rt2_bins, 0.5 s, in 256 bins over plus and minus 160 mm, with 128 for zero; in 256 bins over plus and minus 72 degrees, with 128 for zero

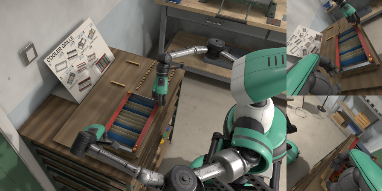R 464 -39 78, 0 0 -100, -26 97 0, 32, tips 15 23 125, 23 69 126, 6 71 125, -10 40 66, -22 39 60. L 575 369 203, 0 -6 -100, -31 95 -5, 22, tips 15 -28 124, 24 -66 125, 6 -65 125, -10 -40 66, -22 -39 59. Base. Camera 228 778 1080, 25 -61 -75, -92 -40 1

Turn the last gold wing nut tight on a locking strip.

0 160 113 130 128 128 129 169 128 128 128 128 129 128 128 128 128 128 128 128 128 128 128 128 128 128 128 128 128 195 128 128 128 128 128 128 128 128 128 128 128 128 128 128 128 128 128 128
